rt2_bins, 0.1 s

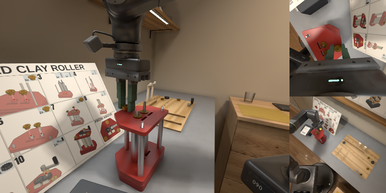R 539 -184 169, 0 0 -100, 69 -73 0, 23. Base. Camera 561 150 291, -20 -94 -28, -98 19 4

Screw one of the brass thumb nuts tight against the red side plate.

0 128 128 128 128 129 82 255 128 128 128
